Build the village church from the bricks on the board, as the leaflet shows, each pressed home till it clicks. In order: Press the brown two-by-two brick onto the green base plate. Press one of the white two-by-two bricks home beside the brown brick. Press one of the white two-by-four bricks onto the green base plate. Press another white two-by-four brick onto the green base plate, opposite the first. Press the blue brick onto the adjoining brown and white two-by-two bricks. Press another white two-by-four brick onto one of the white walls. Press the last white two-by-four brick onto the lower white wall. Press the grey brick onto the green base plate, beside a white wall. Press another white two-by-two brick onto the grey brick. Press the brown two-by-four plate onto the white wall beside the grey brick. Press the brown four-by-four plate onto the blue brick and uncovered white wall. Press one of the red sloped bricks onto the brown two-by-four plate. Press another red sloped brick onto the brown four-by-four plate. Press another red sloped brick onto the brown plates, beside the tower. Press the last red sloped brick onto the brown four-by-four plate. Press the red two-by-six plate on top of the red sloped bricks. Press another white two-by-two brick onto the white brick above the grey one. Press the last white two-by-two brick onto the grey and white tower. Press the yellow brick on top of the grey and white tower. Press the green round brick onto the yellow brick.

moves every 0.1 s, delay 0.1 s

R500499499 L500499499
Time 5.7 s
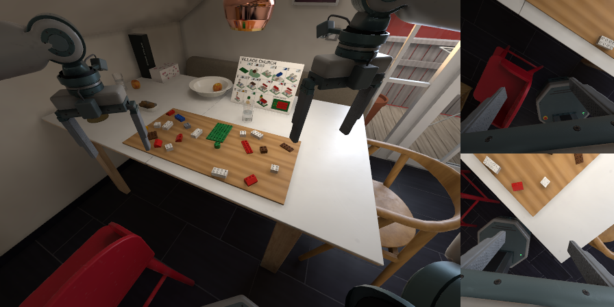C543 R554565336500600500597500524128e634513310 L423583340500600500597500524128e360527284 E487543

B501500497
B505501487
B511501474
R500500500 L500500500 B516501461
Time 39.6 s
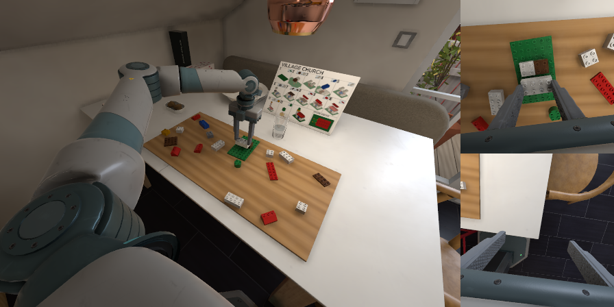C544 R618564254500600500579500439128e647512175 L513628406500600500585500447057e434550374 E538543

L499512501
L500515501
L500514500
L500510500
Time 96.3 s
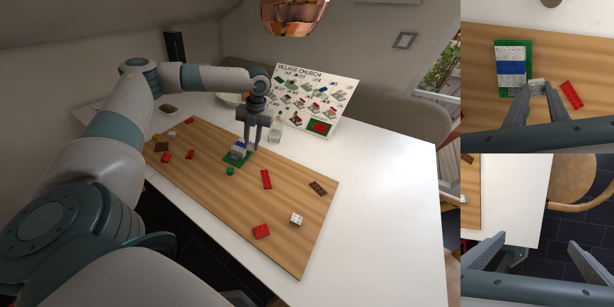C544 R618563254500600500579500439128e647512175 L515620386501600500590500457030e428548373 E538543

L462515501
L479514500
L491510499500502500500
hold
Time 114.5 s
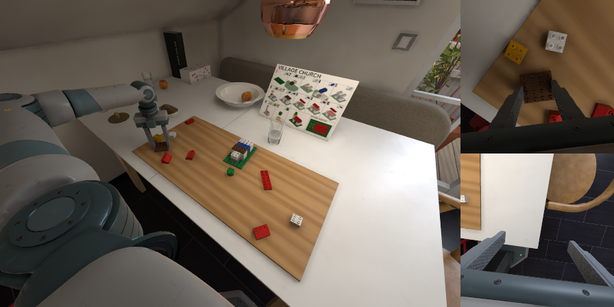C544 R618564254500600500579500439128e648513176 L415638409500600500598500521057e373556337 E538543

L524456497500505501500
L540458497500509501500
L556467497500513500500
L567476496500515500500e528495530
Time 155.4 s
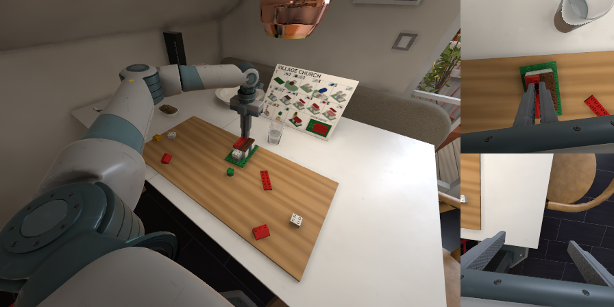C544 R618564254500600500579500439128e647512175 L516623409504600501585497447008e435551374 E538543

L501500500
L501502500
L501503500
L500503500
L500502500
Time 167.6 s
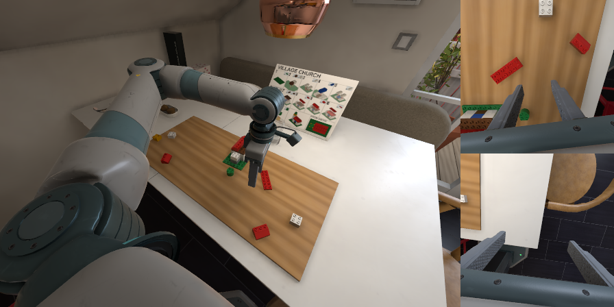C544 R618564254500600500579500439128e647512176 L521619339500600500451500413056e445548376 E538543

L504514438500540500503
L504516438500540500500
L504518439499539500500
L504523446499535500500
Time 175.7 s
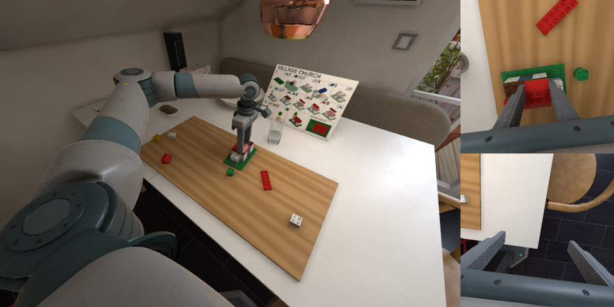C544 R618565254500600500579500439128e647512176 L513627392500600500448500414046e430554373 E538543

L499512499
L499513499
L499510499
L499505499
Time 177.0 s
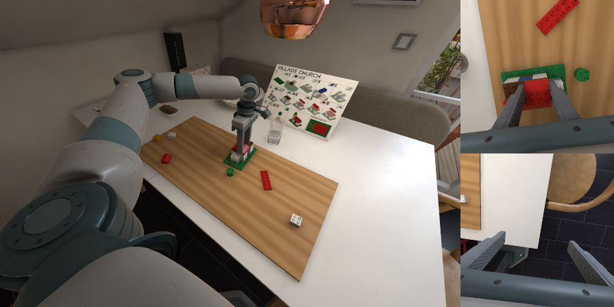C544 R618565254500600500579500439128e647512176 L513628392500600500448500414056e430554373 E538543

hold
L499496500
L499491500e502493500
L497481500500499500500
L493469499500496500500
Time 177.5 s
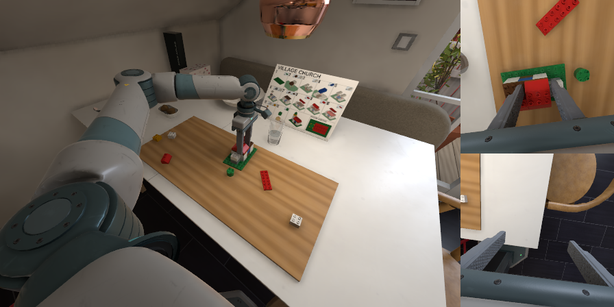C544 R618565254500600500579500439128e647512175 L513628392500600500448500414056e430554373 E538543

L482463498500489500500
L467466498500479500500
L454475498500470500500
L446486498500465500500
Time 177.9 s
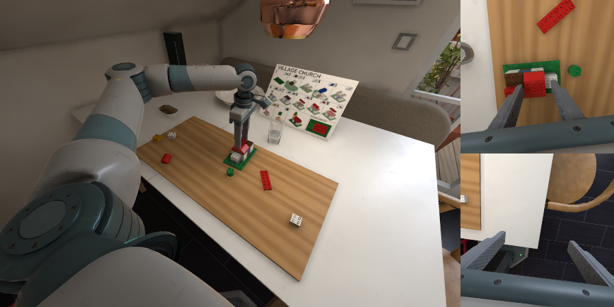C544 R618565254500600500579500439128e647512176 L509618392500600500457500410056e426549372 E538543

L443494498500463500490
L442498497499462500500
L442500497499462500491
L442501497499462500500
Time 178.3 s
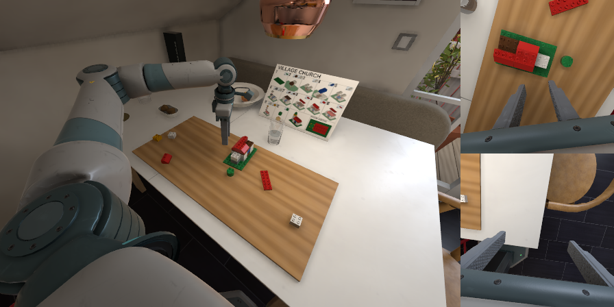C544 R618565254500600500579500439128e647512176 L490615391500600500500500400038e406550364 E538543

L442503497500462501492
L441505497500462501500
L442507497500462501494
L442508497500462500500
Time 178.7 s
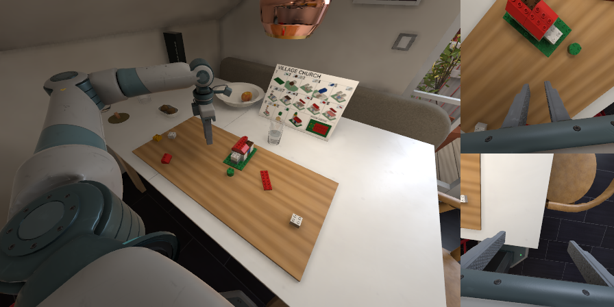C544 R618565254500600500579500439128e647512176 L474616391500600500535500406030e395551358 E538543

L442509497500462500496
L442511497500462500500
L442513497500462501497
L442514497500462501500
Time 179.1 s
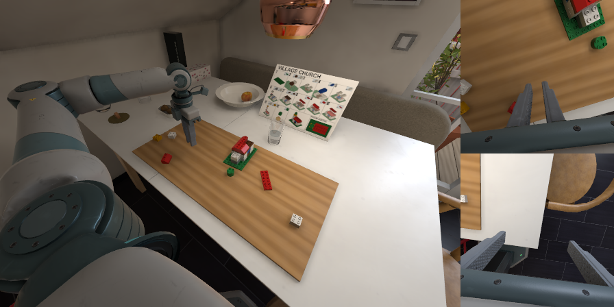C544 R618565254500600500579500439128e647512176 L454619390501600500574500432017e379554344 E538543

L442515498500462501500
L442517497500462500500
Re500499501 L446520497500465500500e474506467
L453525497500470500500
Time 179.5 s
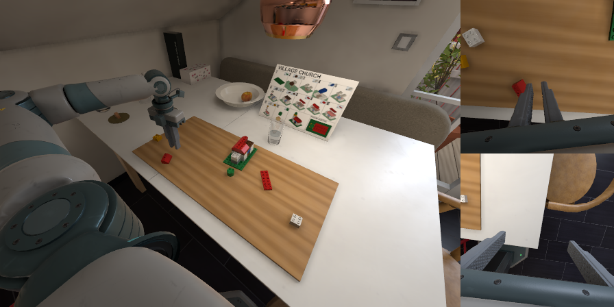C544 R618565254500600500579500439128e647512176 L435624389500600500595500468017e369555333 E538543

L466526498500478500500
L480523498
L491515499
L497508499
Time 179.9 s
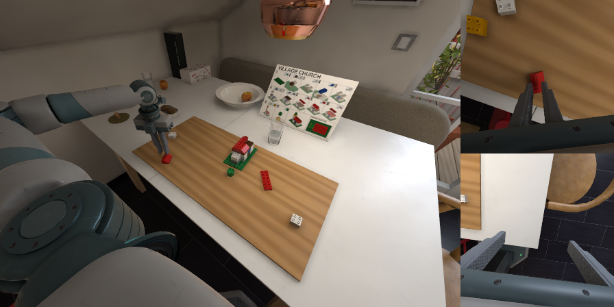C544 R618565254500600500579500439128e648512176 L425632389500600500600500490017e366556328 E538543

L499502499501499501500
hold
L500499499
L500499499500500500500
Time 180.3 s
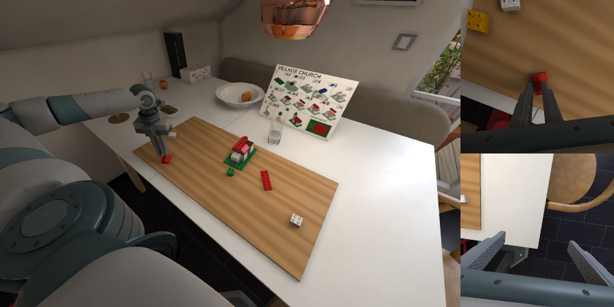C544 R618565254500600500579500439128e647512176 L424634389500600500600500492017e366556328 E538543

hold
L500500500
L500503500
L500506500
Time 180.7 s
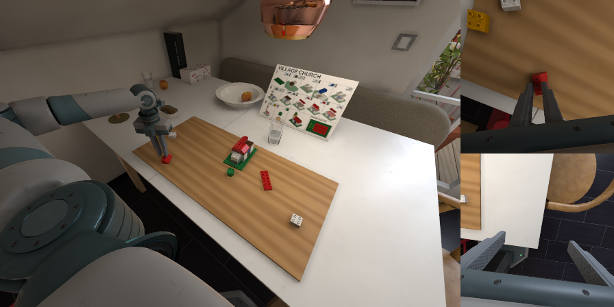C544 R618565254500600500579500439128e647512176 L424634389500600500600500492017e366556328 E538543

L500508500
L500507500
hold
hold
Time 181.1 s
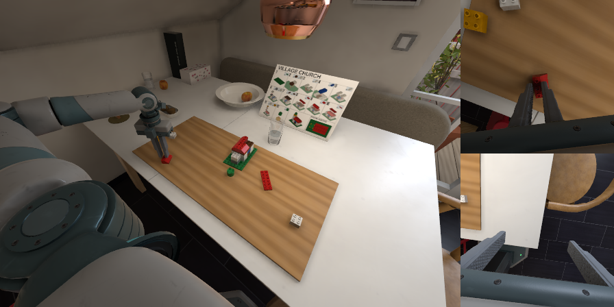C544 R618565254500600500579500439128e647512176 L424637389500600500600500492017e367556329 E538543

hold
L500499498500500500483
hold
hold
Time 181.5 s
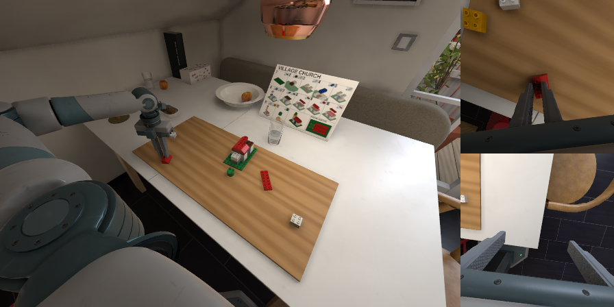C544 R618565254500600500579500439128e647512176 L424637389500600500600500492008e367556329 E538543

L500499499
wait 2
L500494499
L502487499
L509475500500501500500
L518465502500502500500
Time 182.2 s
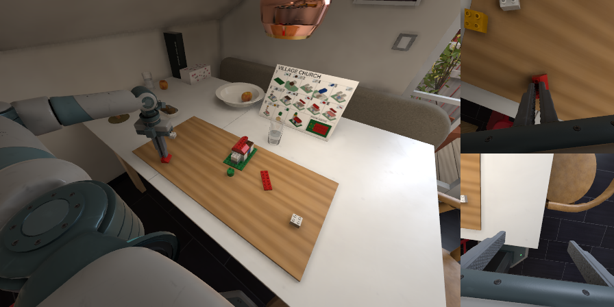C544 R618565254500600500579500439128e647512176 L425635389500600500600500492008e367556328 E538543

L533462504500505500500
L546463506500507500500
L558467507500508500500
L563470508500509500500
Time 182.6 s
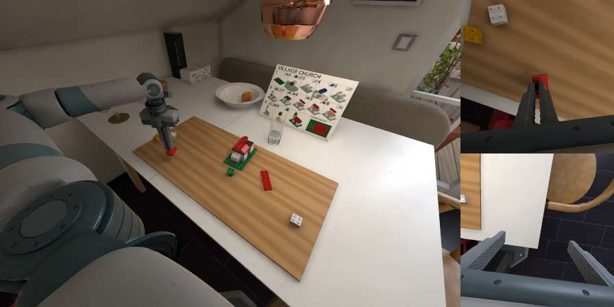C544 R618565254500600500579500439128e648512176 L435624391500600500599500487008e370555334 E538543

L566473508500509500500
L567475508500509500500
L568477508500510499500e549489542
L569479508500510499500e551487540
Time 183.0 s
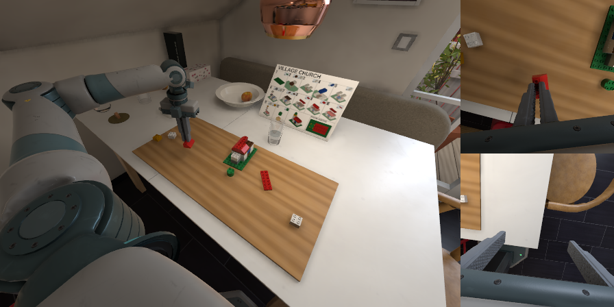C544 R618565254500600500579500439128e647512176 L458615394499600499597501476008e386553350 E538543

L569481509501510499500
L569485509501510500500
L570488509501510500500
L571491508500510500500
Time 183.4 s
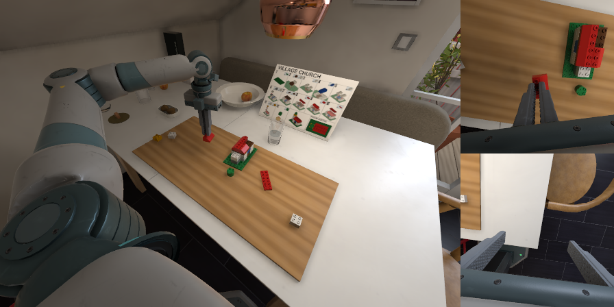C544 R618565254500600500579500439128e647512176 L479610398500600500594500465008e403548362 E538543

L571494508500510500500
L571497509500510499500
L570499509501509499500e564493521
L567503508501509499500
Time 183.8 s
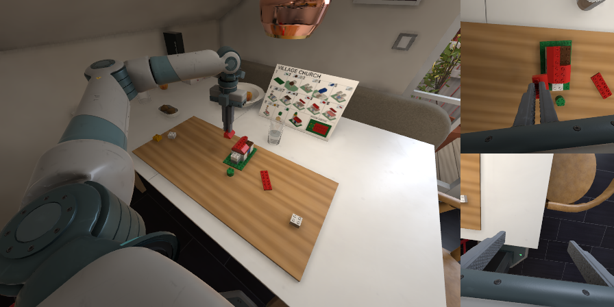C544 R618565254500600500579500439128e647512176 L502609401499600499590500456008e423547371 E538543

L557511507501508499500
L544519505501506500500
L527522503
L513518501
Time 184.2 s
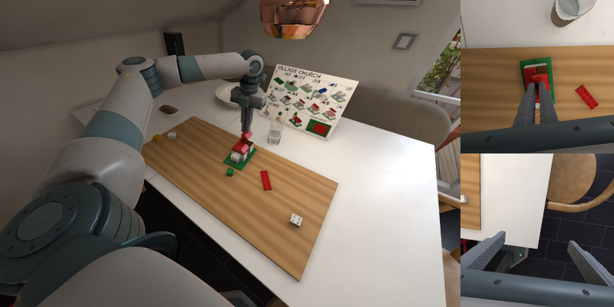C544 R618565254500600500579500439128e647512175 L517614403499600500586501449008e437547375 E538543

L504511500500501499500
hold
hold
hold
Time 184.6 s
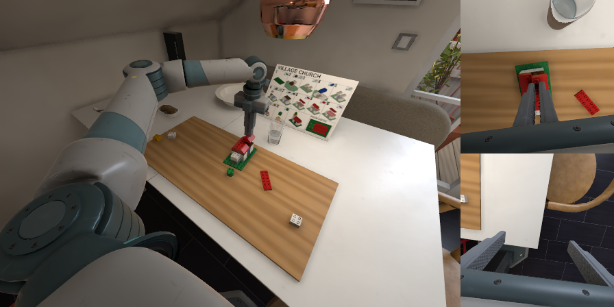C544 R618565254500600500579500439128e647512175 L518617403500600500586500449008e438549375 E538543

hold
L499502500
L499506501
L498511501
L498515500
L497514500
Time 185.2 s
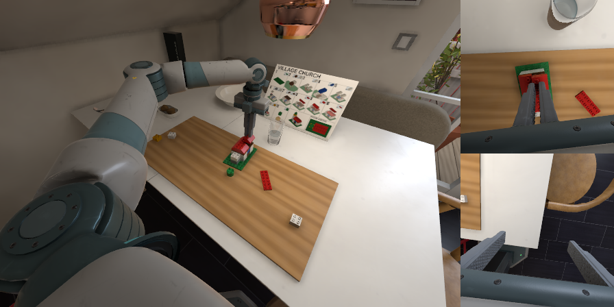C544 R618565254500600500579500439128e647512175 L518619404500600500586500448008e438550375 E538543

L497510499
L498506499
L499503499
L499503499
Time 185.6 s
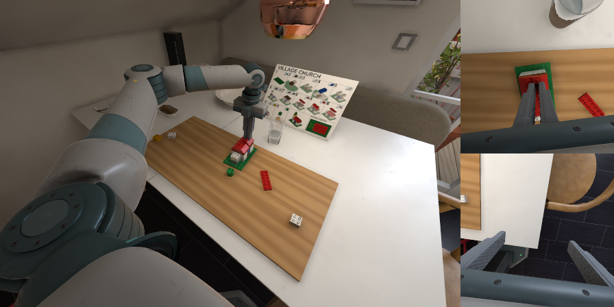C544 R618565254500600500579500439128e647512175 L518623404500600500586500449008e438552375 E538543

hold
L500501499
hold
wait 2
L499499499
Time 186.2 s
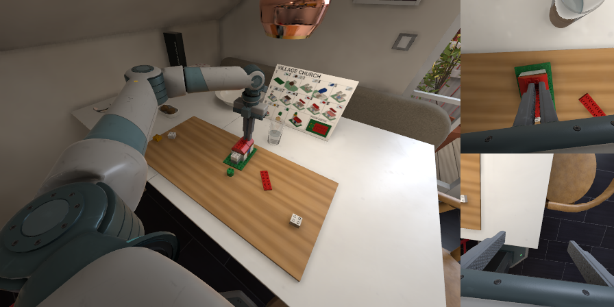C544 R618565254500600500579500439128e647512175 L518623404500600500586500449008e438552375 E538543

L499499499500500500510
L499499499500500500508
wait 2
L500499499500500500503
L500498500
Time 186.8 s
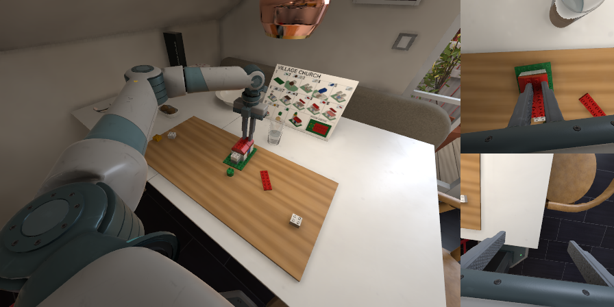C544 R618565254500600500579500439128e647512175 L518623404500600500586500449018e438552375 E538543

L499497500500500500508
L496496501
L494496502
L493497502
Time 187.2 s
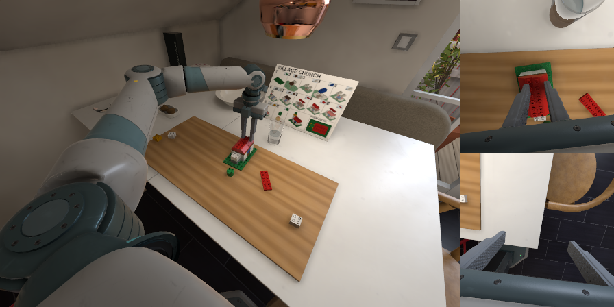C544 R618565254500600500579500439128e647512175 L517623404500600500586500449029e437552375 E538543

L494497502
hold
L498498500500500500503
L499499500
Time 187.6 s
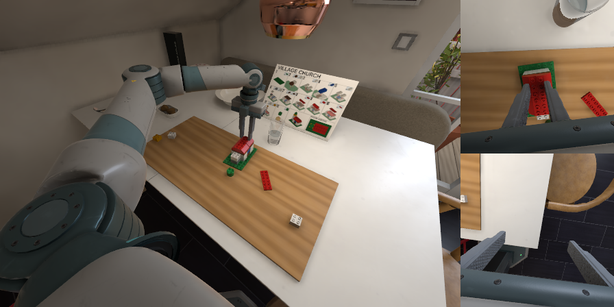C544 R618565254500600500579500439128e647512175 L516622405500600500586500449029e436552375 E538543

hold
hold
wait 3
L500501499
L499502499
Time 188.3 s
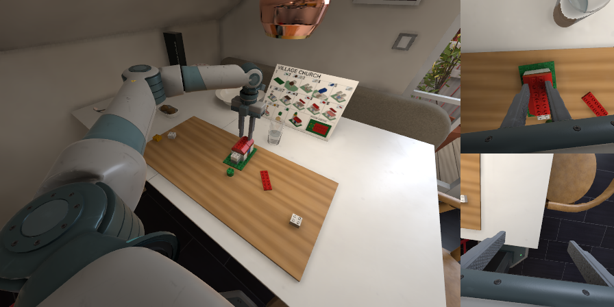C544 R618565254500600500579500439128e647512175 L516622405500600500586500449032e436552375 E538543

L499504499
L499504499
L499505499
L500506499
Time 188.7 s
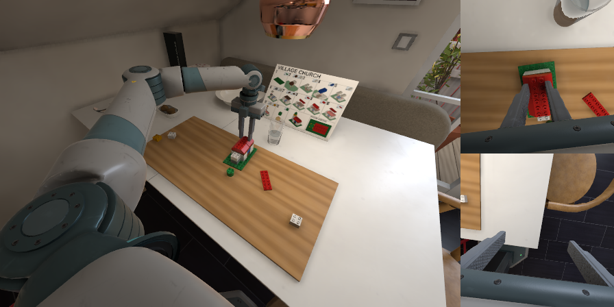C544 R618565254500600500579500439128e647512175 L515624405500600500586500449032e436552375 E538543

L499510499
L499516499
L499516499
L499513500
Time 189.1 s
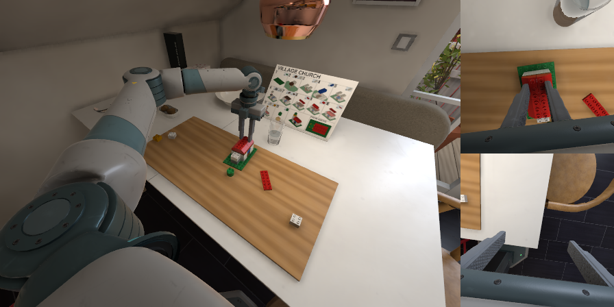C544 R618565254500600500579500439128e647512176 L516625406500600500586500449031e436553375 E538543

L499507499500500501500
L499502499e503496500
L499500499e501497500
Le502496500
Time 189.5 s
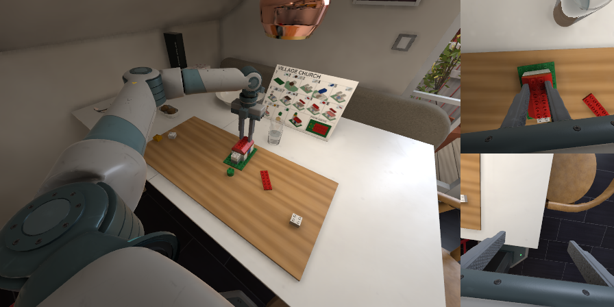C544 R618565254500600500579500439128e647512176 L516625405501600500586499449032e436553375 E538543

hold
hold
hold
hold
L499495499
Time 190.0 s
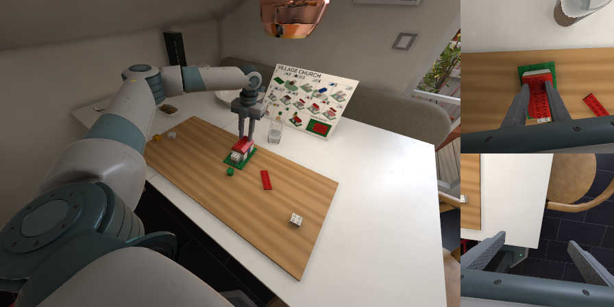C544 R618564254500600500579500439128e647512176 L516624405500600500586500449032e436551375 E538543

L500488497500499500500
L504478487500496500500
L510471475500491500500
L517476457500485500500
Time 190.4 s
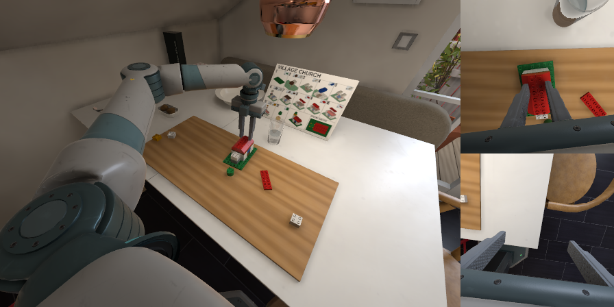C544 R618564254500600500579500439128e647512175 L516621403500600500587500450032e436550374 E538543

L522485444500480500500
L526493435500476500500
L527497431500475500500e523496503
L527499430500474500500e527495503
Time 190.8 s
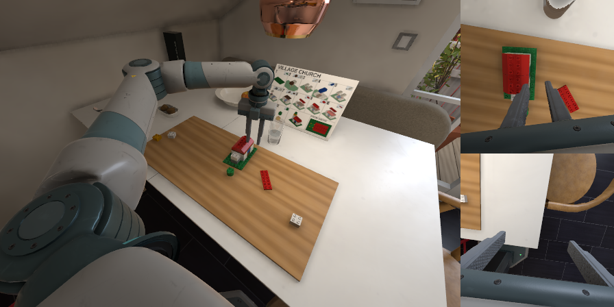C544 R618564254500600500579500439128e647512175 L524616384500600501596500473032e440548375 E538543

L527501431500475500500e530495503
L523510439499477500500
L519521449499481500500
L512532466499487500500
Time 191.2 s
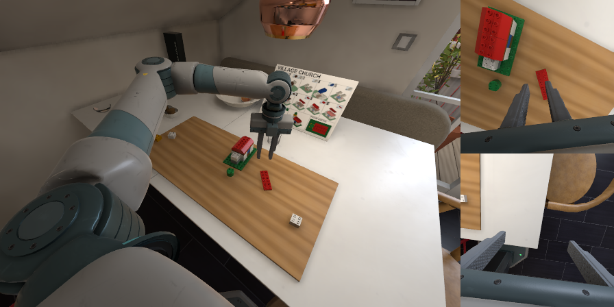C544 R618565254500600500579500439128e647512176 L533619365500600501600500498032e449548376 E538543

L506538481
L502540492
L500539497
L499532499
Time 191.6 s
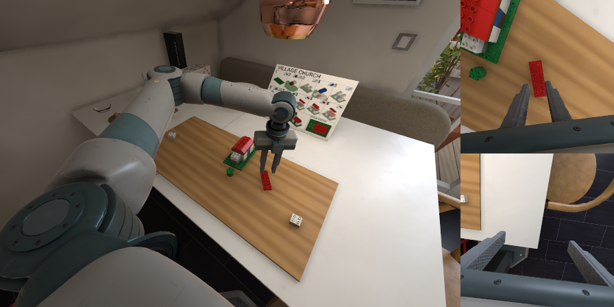C544 R618565254500600500579500439128e647512176 L534629360499600500600501504032e452552376 E538543

L499523500
L499513500
hold
hold
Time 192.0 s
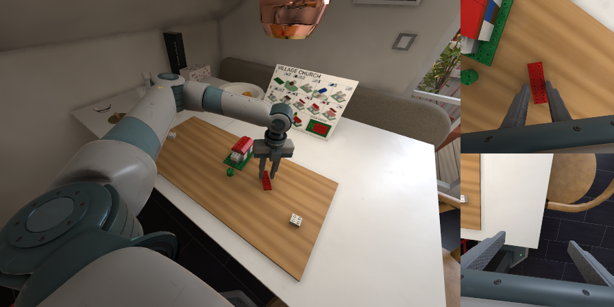C544 R618565254500600500579500439128e647512175 L534637360500600500600500504032e452558376 E538543

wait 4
L499500500
hold
hold
L500503501
L501506501
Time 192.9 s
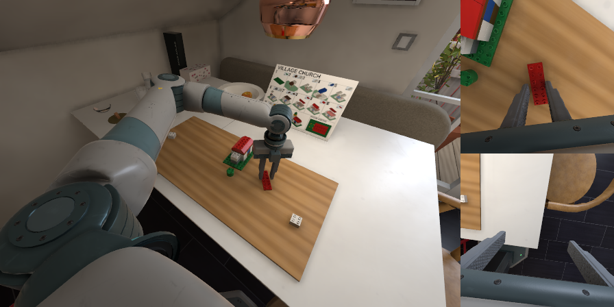C544 R618565254500600500579500439128e647512176 L534637360500600500600500504032e452558376 E538543

L501509501500499500500
L500509500e503502500
hold
hold
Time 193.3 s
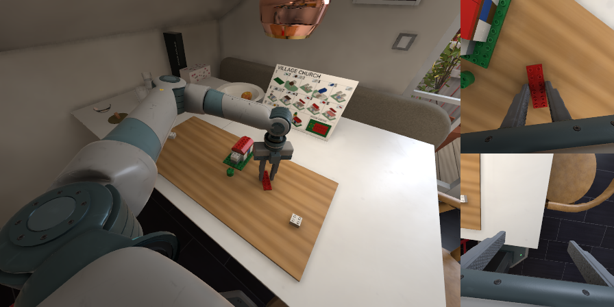C544 R618565254500600500579500439128e647512175 L535640361499600500600501505032e453559376 E538543

hold
hold
L500499500500500500468
hold
hold
